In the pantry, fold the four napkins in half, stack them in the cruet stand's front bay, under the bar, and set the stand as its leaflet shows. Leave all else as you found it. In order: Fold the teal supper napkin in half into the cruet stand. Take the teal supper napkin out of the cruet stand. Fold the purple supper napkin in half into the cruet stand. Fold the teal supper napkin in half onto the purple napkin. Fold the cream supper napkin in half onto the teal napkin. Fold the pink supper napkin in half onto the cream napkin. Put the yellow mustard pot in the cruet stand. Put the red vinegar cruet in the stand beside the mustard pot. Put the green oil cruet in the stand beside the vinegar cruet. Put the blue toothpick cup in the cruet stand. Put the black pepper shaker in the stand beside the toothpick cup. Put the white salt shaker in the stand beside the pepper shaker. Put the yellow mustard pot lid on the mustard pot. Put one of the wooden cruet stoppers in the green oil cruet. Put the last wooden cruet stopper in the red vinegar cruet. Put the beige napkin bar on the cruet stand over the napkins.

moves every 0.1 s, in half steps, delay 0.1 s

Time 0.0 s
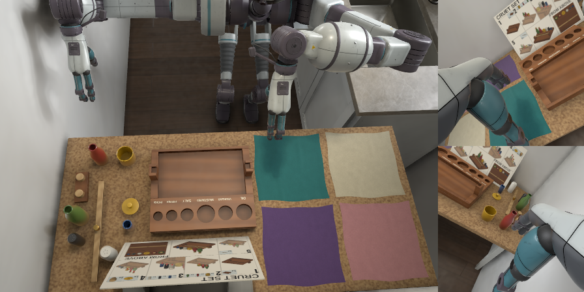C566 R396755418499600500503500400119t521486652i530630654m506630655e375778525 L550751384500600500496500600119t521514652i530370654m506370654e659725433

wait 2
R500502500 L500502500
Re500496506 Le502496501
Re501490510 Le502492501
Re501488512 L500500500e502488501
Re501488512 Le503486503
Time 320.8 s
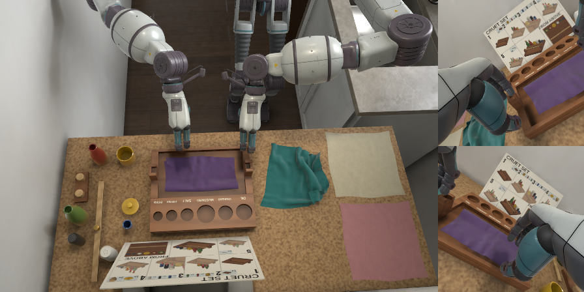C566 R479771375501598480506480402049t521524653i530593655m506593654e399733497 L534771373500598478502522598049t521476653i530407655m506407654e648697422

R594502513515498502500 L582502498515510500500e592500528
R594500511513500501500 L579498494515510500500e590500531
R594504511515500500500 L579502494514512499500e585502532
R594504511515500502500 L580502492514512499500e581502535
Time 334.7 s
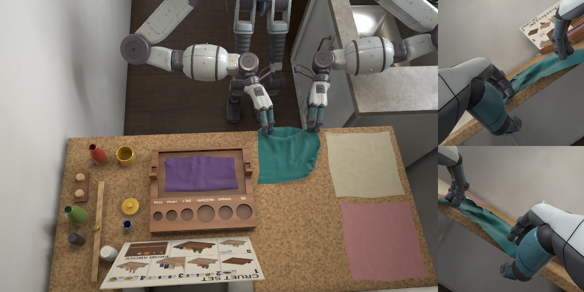C566 R552808403512579440516439422054t521521653i530596655m506595654e427781474 L600808408494579440508561579053t521479653i530406654m506405654e717749473

Rm500501499 Li500495500m500497499
Rm500501499 Li500496500m500497500
R502500500m500503500 L499502496i500498501
R503502497500502500500m500504501 L500502494m500498501
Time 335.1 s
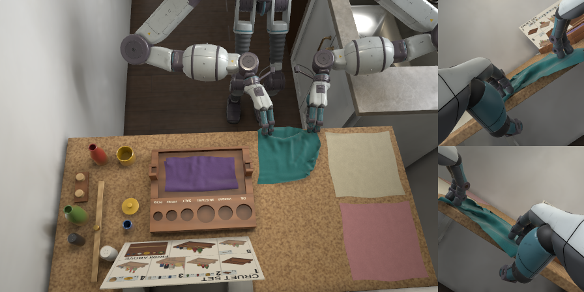C566 R552808403512580441516440422060t521517653i530599655m506596653e427781474 L600808407494580440508560579061t521483653i530400654m505402654e717749473

R506502492 L501500489
R510500489 L502498485
R511498485 L503498479
R510498481502502500500 L502498477e498488492
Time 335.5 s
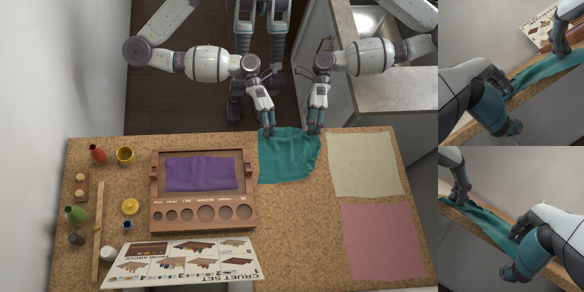C566 R554808400512580441516440422062t521517653i530599655m506599654e429782472 L601808404494580440508560579062t521483653i530400655m505401654e717749472

R507498478 L502496475
R503496479 L500496477
R500498484 L501498479
R501500487 L502500485
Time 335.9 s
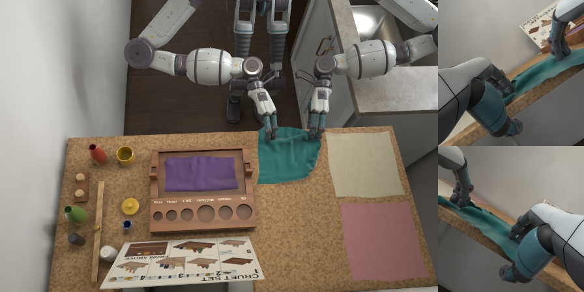C566 R554808396511580441515440421062t521517653i530599655m506599654e431782470 L601807399494580440508560579062t521483653i530400655m505401654e716747471

R502500491 L501500489
R500500494e500494494 L500500494
hold
hold
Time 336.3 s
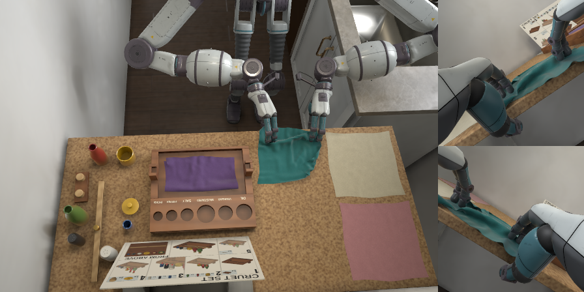C566 R554808395511580441515440421062t521517653i530599655m506599654e431781469 L601807398494580440508560579062t521483653i530400655m505401654e716747471

hold
R500496502t501503500i500497500m500498500 L500496502t500497500i500503499m500502500
R499492504t501507500i500494500m500494500 L501494504t500494500i500506499m500506500
R500490506t500510500i500491500m500491500 L500492506t500491500i500509500m500509500
R500490506t500511500i500490500m500490500 L500490506t500489500i500510500m500510500
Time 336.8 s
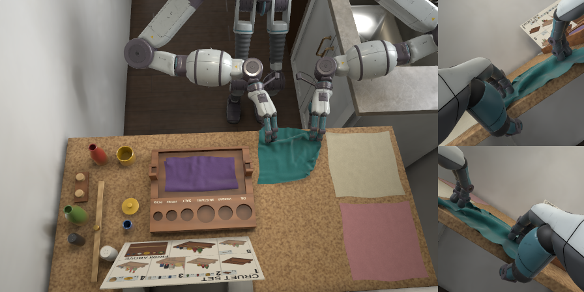C566 R554807395512580441515440421053t522521653i530595655m506595654e430781469 L601806398494580440508560579054t521479653i530405654m505405654e717746471

R500490506t500510500i500489500m500489500 L500490506t500489500i500511500m500511500
R497490505t500509500i500494500m500490500 L501490504t500501500m500507500
R497492505t500502500i500494500m500495500 L501492504t500497499i500502500m500501500
R500492506t500503500i500496500m500497500 L501490504t501493499i499503500m500501500e504488499
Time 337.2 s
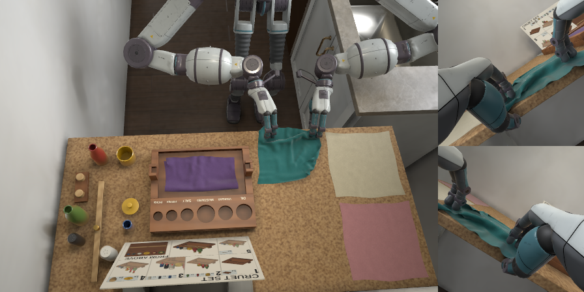C566 R554804397512580441515440421030t521533653i530584655m506582654e430781469 L601804400494580440508560579036t521473654i530416654m505416654e717746472

R500490506t500501499i500497499 L500492506
R500490506t500506499i500495499m500498500 L500490506t500493499i500504499m500502499
R499492504t500501500i500499500m500499500 L500492506502500500500i500503499m500502499
R499492504 L501490504t500496499i500503499m500503499
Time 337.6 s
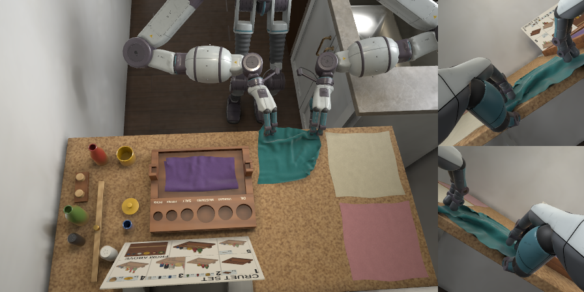C566 R554803398512580441515440421023t522536653i530579654m506580654e430780469 L601802401494580440508560579027t522466652i530420654m505417654e718744472

R499490504i500502500 L501492504t500497500m500502500
R500490506 L501492504t500497500i500502500m500502500
R499494504 L499494504t499502501i500498501m500500501
Lt500501501i500498501
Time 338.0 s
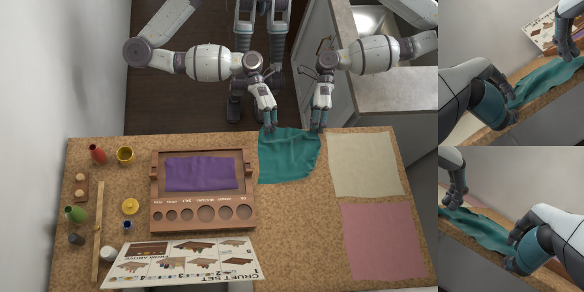C566 R554801399512580441515440421024t521535653i530580654m506580654e430780469 L601801402494580441508560580021t522462652i530422653m506419653e718744472

Rt500501500 Lt500496500i500502500m500501500
Lt500501500i500499500m501500500
Lm500501500
Li500498501
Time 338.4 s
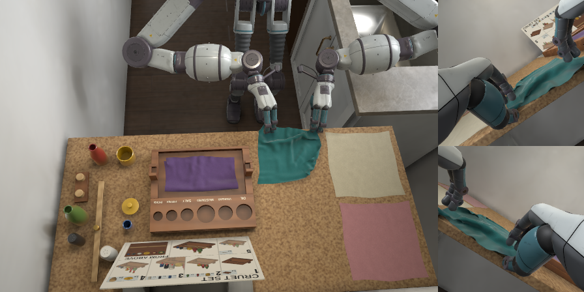C566 R554801399512580441515440421024t521536653i530580654m506580654e430780469 L601800402494580441508560580021t522462653i530421654m506419654e718744472

Rt500504500i500497500m500496500
R499502502t500505500i500496500m500495500
R499502504i500496500m500495500
R499504504t500504500i500496500m500495500
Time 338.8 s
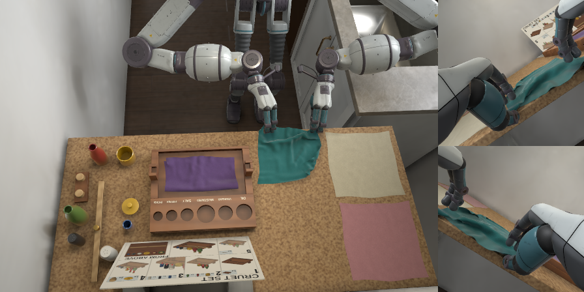C566 R554801399511580441515440421017t522540653i530577654m506576654e429780469 L601800402494580441509560580024t521464653i530420655m506420654e718744472

R499504504t500504500i500496500m500495500e498496499
R499504504t500504500i500496500m500495500
R499502504t500504500i500496500m500495500
R499504504t500504500i500496500m500495500
